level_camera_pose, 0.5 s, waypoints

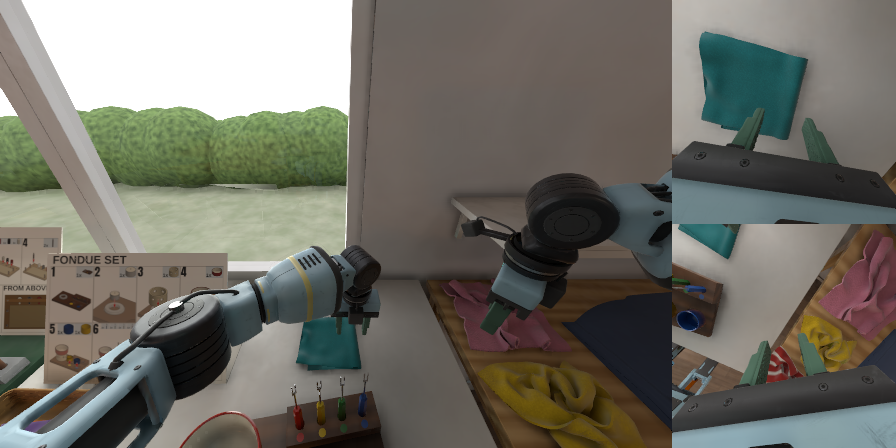R 267 317 258, 0 99 10, 70 -8 71, 39. L 40 512 377, -4 100 3, 100 4 1, 54. Base. Head 0 29. Camera 576, 0 48 88, 100 0 0
R567579315500599510570492571039 L510628344496600503600504501054 B500500500 E500500

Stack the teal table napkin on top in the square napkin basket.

L511633345496600503600504501080 E501500
